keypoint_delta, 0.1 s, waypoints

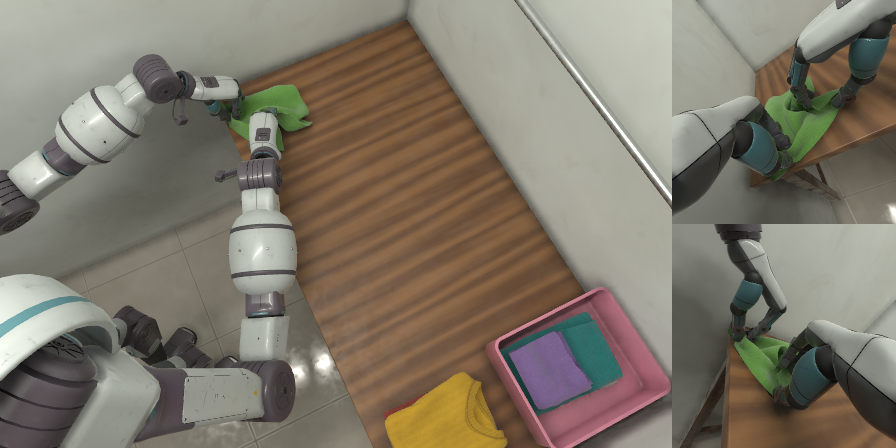R -183 1115 634, 1 92 39, 4 -39 92, 34, tips 22 32 153, 29 87 154, 6 85 154. L -286 1124 707, 4 100 2, -86 4 -50, 0, tips 22 -46 154, 32 -65 156, 6 -63 154. Base. Camera 1148, 0 94 33, 100 0 0

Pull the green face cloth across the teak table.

R493501487504501496514497504t500498500i500500500m500500500 L494499493499499498499500499t504466485i496524489m500510494 B500500500
